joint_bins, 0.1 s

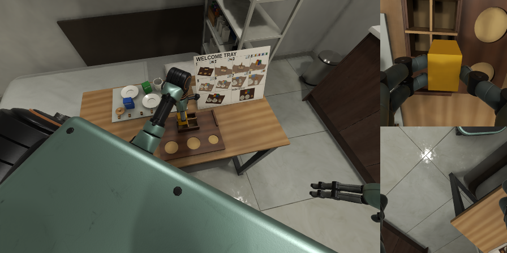R joints -8 91 143 84 -85 -37, 315 -326 340, 0 0 -100, 0 100 0, 126, tips 0 -75 146, 12 74 147, -12 74 147. L joints 10 3 102 3 -112 39, 459 255 153, 0 1 -100, -78 -63 0, 31, tips 0 24 145, 12 -23 146, -12 -23 146. Torso joints 859. Base. Camera 111 29 802, 42 22 -88, 46 -89 0

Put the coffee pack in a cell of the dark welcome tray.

128 128 128 128 128 128 255 128 128 128 128 128 128 128 128 128 127 128 126 128 133 127 32 128 128 128 128 128 128 128 128 128 128 128 128 128
